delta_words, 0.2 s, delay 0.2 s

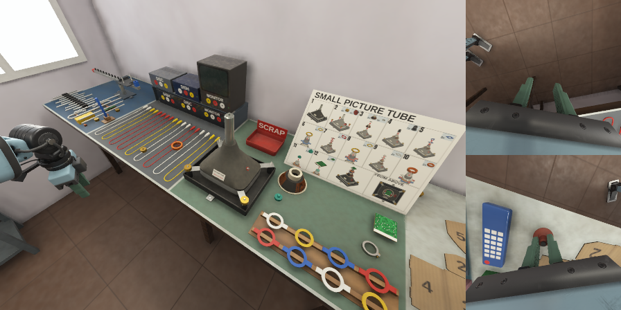R 826 530 -271, -1 100 1, -100 -1 6, 16. L -490 494 351, -1 100 0, -48 0 88, 42. Base. Head 0 44. Camera 554, 0 70 72, 100 0 0

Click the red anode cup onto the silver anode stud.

R left 50 up 41 away 43 tipaway 3 ccw 14 tipleft 3 close 4 L right 0 B500500500
